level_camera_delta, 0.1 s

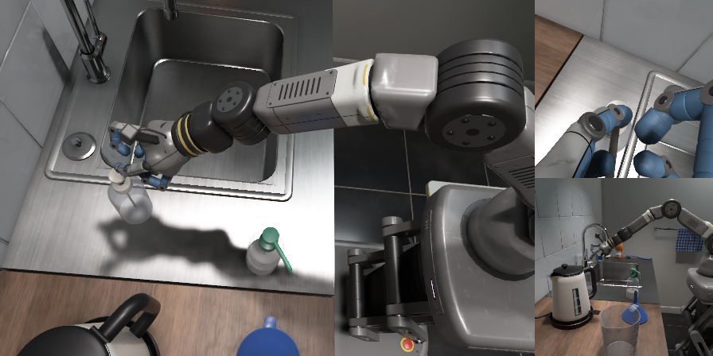R -173 582 282, -81 58 -9, 20 41 89, 6, tips 0 0 123, 19 0 91, 0 20 91, -19 0 91. Camera 1681, 9 90 42, 100 -10 0

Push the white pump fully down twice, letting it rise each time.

R492517500500500501501t500500500i500500501m500500500r500500501
